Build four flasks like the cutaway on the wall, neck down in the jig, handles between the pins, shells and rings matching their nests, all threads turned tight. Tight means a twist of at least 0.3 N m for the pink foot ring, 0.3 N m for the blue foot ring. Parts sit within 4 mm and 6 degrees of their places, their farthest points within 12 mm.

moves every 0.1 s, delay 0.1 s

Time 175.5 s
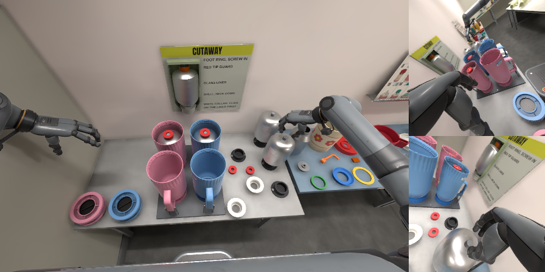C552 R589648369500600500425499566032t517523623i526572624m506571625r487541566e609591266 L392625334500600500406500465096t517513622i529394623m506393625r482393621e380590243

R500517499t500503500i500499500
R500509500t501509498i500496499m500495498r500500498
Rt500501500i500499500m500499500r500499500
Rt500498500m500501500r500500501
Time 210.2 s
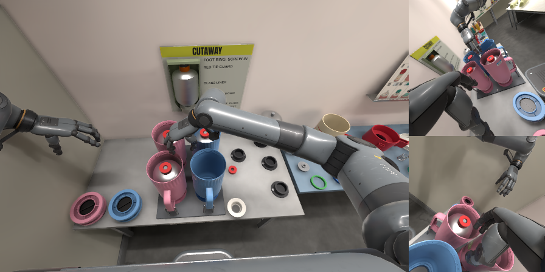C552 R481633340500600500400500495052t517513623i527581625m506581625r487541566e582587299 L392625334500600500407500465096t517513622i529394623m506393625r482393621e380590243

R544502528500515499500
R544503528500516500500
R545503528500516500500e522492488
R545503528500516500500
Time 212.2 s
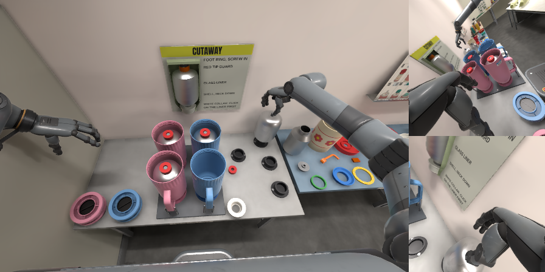C552 R577641401499600500458499591052t517513623i527581625m506581625r487541566e599580292 L392625334500600500407500465096t517513622i529394623m506393625r482393621e380590243

R514514509501507499500
R505510504501504499500
hold
hold
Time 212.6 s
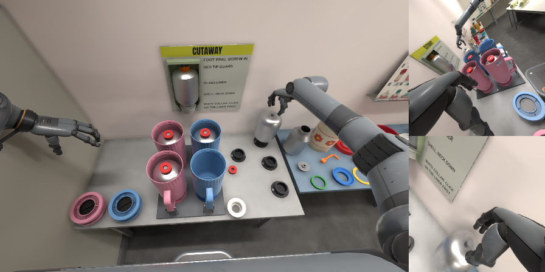C552 R584646406499600500469500595052t517512623i527581625m506581625r487541566e594581295 L392625334500600500407500465096t517513622i529394623m506393625r482393621e380590243

hold
hold
hold
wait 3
R501510499t500504500i500496500m500496500
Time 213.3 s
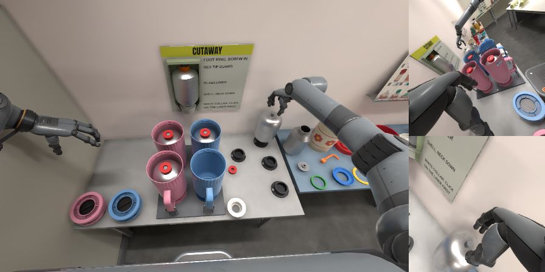C552 R584646406500600501469499595052t517512623i527581625m506581625r487541566e593581295 L392625334500600500406500465096t517513622i529394623m506393625r482393621e380590243

R501519499t500510500i499490500m500490500
R501522499t500512500i499488500m500487500
R500517500t500507500i499493500m500492500
R500509500t500504499i500498499m500498499
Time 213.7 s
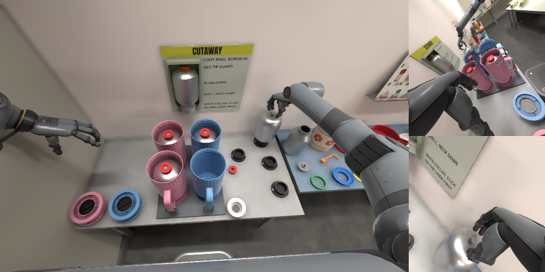C552 R585653406500600501469499595036t517520624i526573625m506573625r487541566e591583296 L392625334500600500407500465096t517513622i529394623m506393625r482393621e380590243

Rt500499500i500497500m500497500
Rt500503500
R500500500
Rm500498499
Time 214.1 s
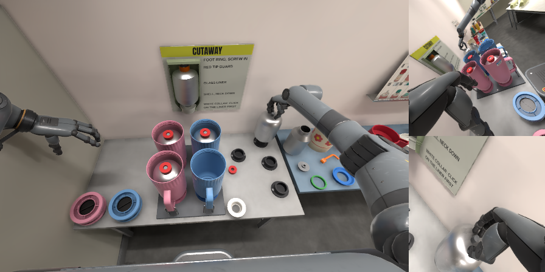C552 R585655406500600501469499595029t517523623i525568625m506568625r487541566e589584297 L392625334500600500406500465096t517513622i529394623m506393625r482393621e380590243

Rt500509498i500495499m500496498r500500498
Rt500501500i500500499m500500499r500500501
Ri500501500m500501501
hold
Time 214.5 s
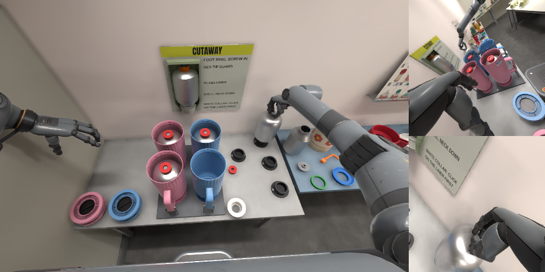C552 R585655406500600501469499595018t517530623i525565624m506565623r487541565e589584297 L392625334500600500407500465096t517513622i529394623m506393625r482393621e380590243

hold
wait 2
Rt500502500i500497500m500496499
Rt500504500i500495500m500494499
Ri500495500m500494500
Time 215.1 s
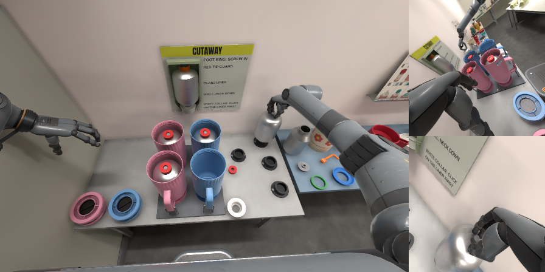C552 R585655406500600501469499595021t517528623i525566625m506565625r487541567e589584297 L392625334500600500407500465096t517513622i529394623m506393625r482393621e380590243

Rt500504500i499495500m500495500
Rt500503500i499495500m500496500
Rt500503500i499494500m500495500
Rt500504500i499494500m500495500
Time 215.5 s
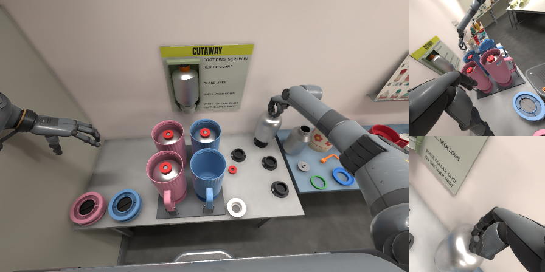C552 R585655406500600501469499595011t517532623i525560625m506559625r487541567e589584297 L392625334500600500406500465096t517513622i529394623m506393625r482393621e380590243

Rt500501500i500498500m500499500
Rt501511497i500495498m500497498r500500498
Rt502520493i499491496m500493496r500500497
R500499500t503526489i499487494m500489494
R500490500t503524490r500500497
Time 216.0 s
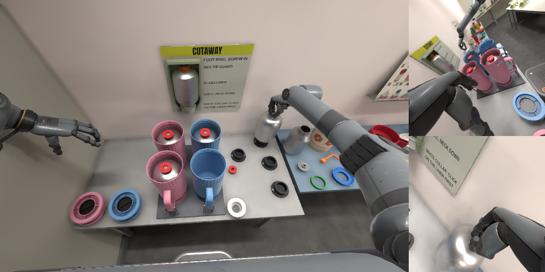C552 R585655406500600501469499595008t517533623i525558625m506557624r487541565e589584297 L392625334500600500406500465096t517513622i529394623m506393625r482393621e380590243

R500479499t503524490i499485494m500488494r500500497
R500470498500498500500
R500467493500495500500r500500497
R501472480500490501500
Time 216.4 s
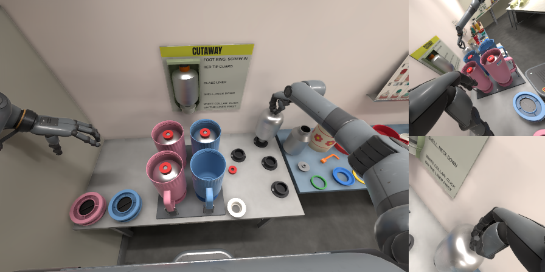C552 R585648405500600501468499595006t517535623i525558625m506557624r487541562e593582295 L392625334500600500406500465096t517513622i529394623m506393625r482393621e380590243

R502480466500486501500e534490473
R502487456500483500500r500501497
R502491451499482500500
R502496449499481500500
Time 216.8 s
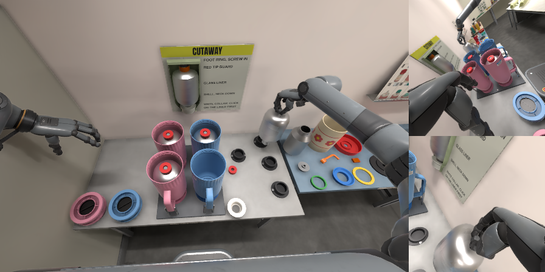C552 R585640393500600501451499587006t517535623i525558625m506557624r487541559e606578284 L392625334500600500406500465096t517513622i529394623m506393625r482393621e380590243

R501498449499481501500
R499500449499481501500r500501499
R497501449500481501500
R493502449500481501500e515485472
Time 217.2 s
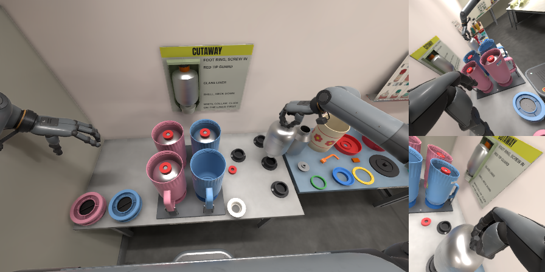C552 R586639371500600501429500570006t517535623i525558625m506557624r487542557e617574269 L392625334500600500406500465096t517513622i529394623m506393625r482393621e380590243

R488502450499482500500e512484477
R483502452499482500500e509486480
R478502455499481501500e507486483
R473502457499481501500
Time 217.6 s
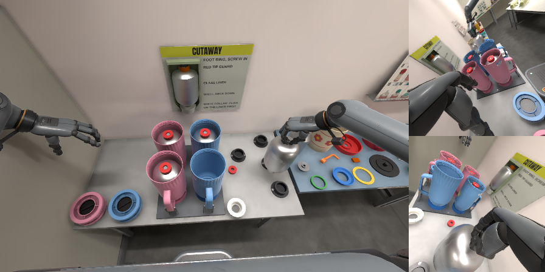C552 R581640350500600501412500548006t517535623i525558625m506557624r486543557e622567257 L392625334500600500406500465096t517513622i529394623m506393625r482393621e380590243

R470502459499481500500
R467501462500482500500
R464501465500482500500
R462501467499482500500
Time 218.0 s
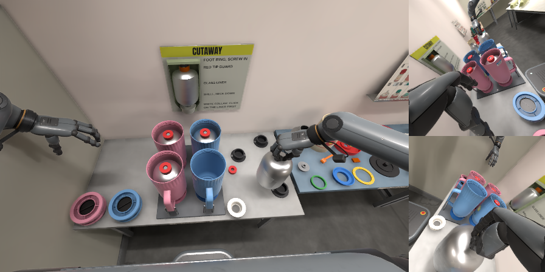C552 R568642332500600501402500521006t517535623i525558625m506557624r486543557e624563252 L392625334500600500406500465096t517513622i529394623m506393625r482393621e380590243

R460501469499481501500
R459501472500482501500
R460501473500483500500
R463501476500484500500
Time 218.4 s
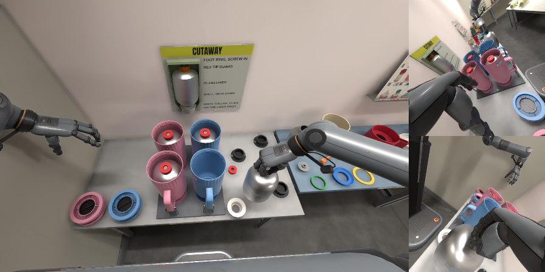C552 R551643318500600501400500494006t517535623i525558625m506557624r486543557e623567254 L392625334500600500406500465096t517513622i529394623m506393625r482393621e380590243

R468501479500486500500
R475500483500489500500
R483499488500492500500
R490499493499496501500
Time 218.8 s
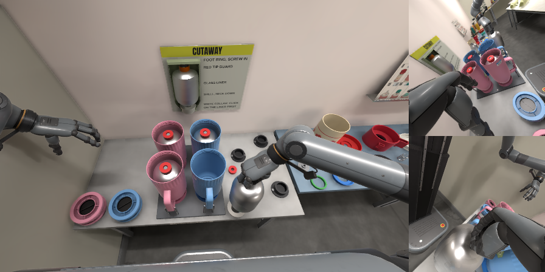C552 R537643309501600501404501473006t517535623i525558625m506557624r486543557e621574258 L392625334500600500406500465096t517513622i529394623m506393625r482393621e380590243

R494499496499498501500
hold
hold
hold
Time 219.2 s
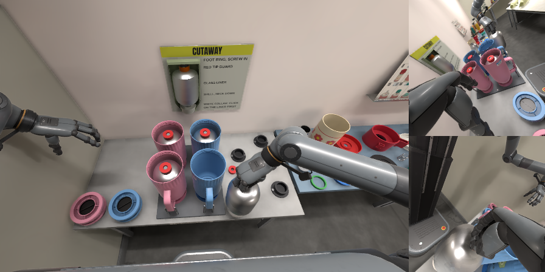C552 R534644307500600501405500469006t517535623i525558625m506557624r486543557e619576259 L392625334500600500406500465096t517513622i529394623m506393625r482393621e380590243

hold
hold
hold
hold
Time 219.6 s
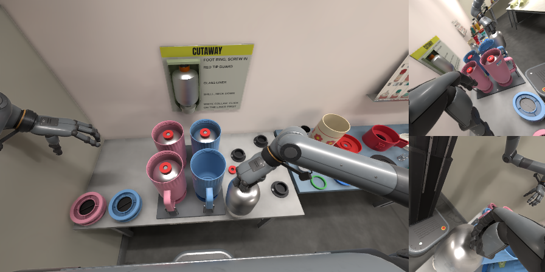C552 R534644307500600501405500469006t517535623i525558625m506557624r486543557e620576259 L392625334500600500407500465096t517513622i529394623m506393625r482393621e380590243

hold
hold
hold
hold
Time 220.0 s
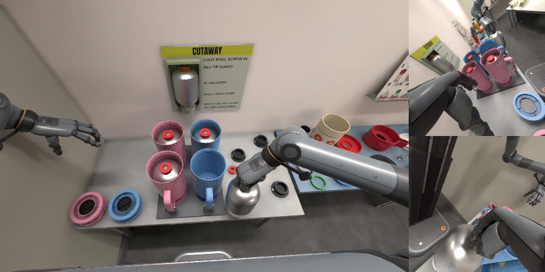C552 R534644307500600501405500469006t517535623i525558625m506557624r486543557e620576259 L392625334500600500406500465096t517513622i529394623m506393625r482393621e380590243

hold
hold
hold
hold
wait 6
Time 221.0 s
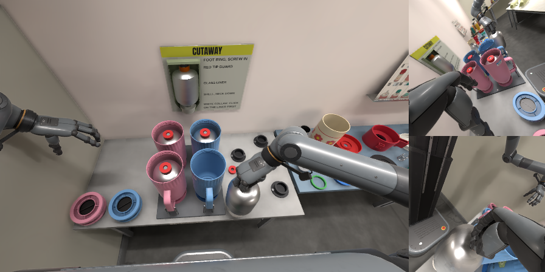C552 R534644307500600501405500469006t517535623i525558625m506557624r486543557e620576259 L392625334500600500406500465096t517513622i529394623m506393625r482393621e380590243

R500503500
R500507500
R500507500
R500507500
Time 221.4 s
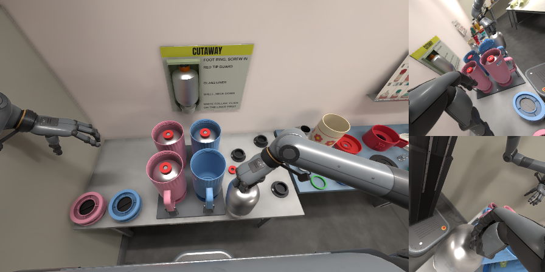C552 R534646308500600500405500469006t517535623i525558625m506557624r486543557e619577259 L392625334500600500407500465096t517513622i529394623m506393625r482393621e380590243

R500509500
R500511500
R500507500
R500502500
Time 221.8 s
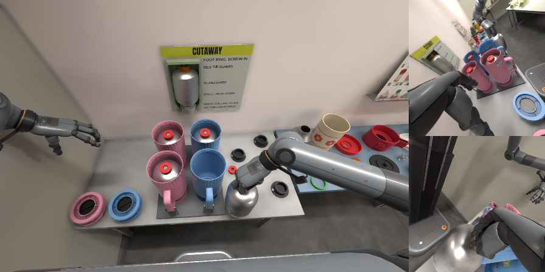C552 R534650308500600500405500469006t517535623i525558625m506557624r486543557e618579259 L392625334500600500407500465096t517513622i529394623m506393625r482393621e380590243

hold
Rt503523491m500487493
hold
hold
R503503499501500501500
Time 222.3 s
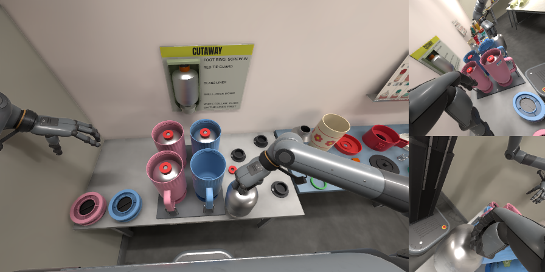C552 R534651308500600501405500469006t517535623i525558625m506557624r486543557e618580259 L392625334500600500407500465096t517513622i529394623m506393625r482393621e380590243

R506508499501500502500
R505510500500500502500
R501509500
R500509500
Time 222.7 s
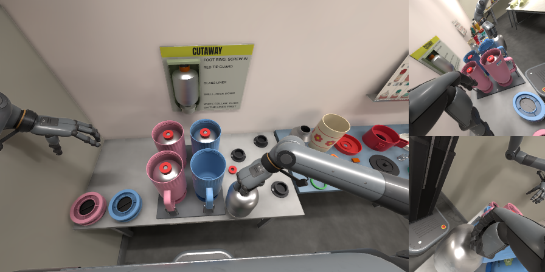C552 R536654308498600501405498469006t517535623i524558625m506557624r486543557e618580258 L392625334500600500406500465096t517513622i529394623m506393625r482393621e380590243

R500511499
R501513499t503524490m500488494
R501514499
hold
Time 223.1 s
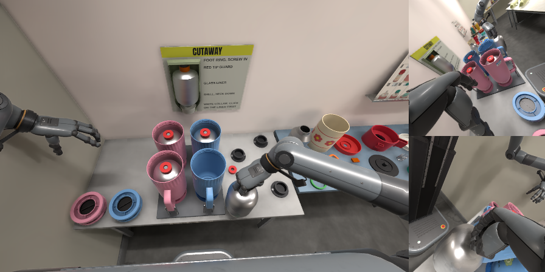C552 R535655309497600502405498469006t517535623i524558625m506557624r486543557e618581259 L393625334500600500406500465096t517513622i529394623m506393625r482393621e381591244

hold
hold
L500500502
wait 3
R502513499
R502506499
